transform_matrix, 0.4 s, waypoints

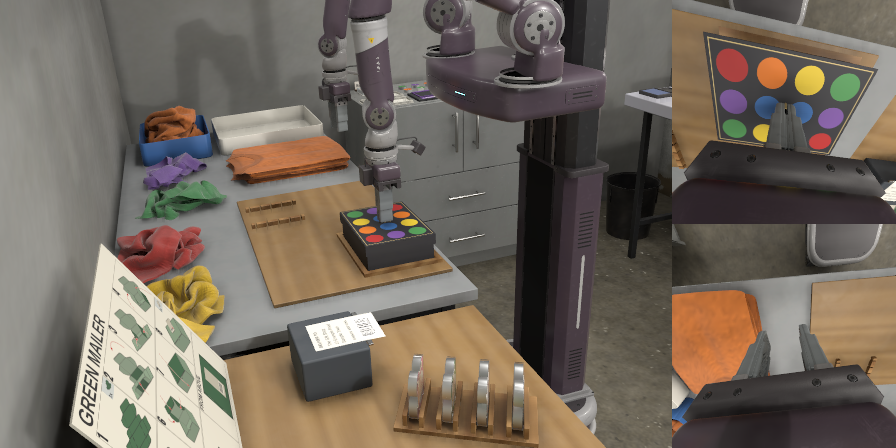R 312 -376 158, 0 1 -100, -11 99 1, 42. L 356 131 89, 0 0 -100, 0 100 0, 2. Base. Camera 746 1337 634, -21 -89 -40, -96 26 -8
right matrix: -0.994 -0.105 -0.001 0.312 -0.105 0.994 0.007 -0.376 0.000 0.007 -1.000 0.158; gripper: 0.042
left matrix: -1.000 0.003 -0.005 0.356 0.003 1.000 -0.002 0.131 0.005 -0.002 -1.000 0.089; gripper: 0.002
base: 0.000 0.000 0.000

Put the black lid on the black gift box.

left matrix: -1.000 0.004 -0.006 0.356 0.004 1.000 -0.002 0.131 0.006 -0.002 -1.000 0.076; gripper: 0.000
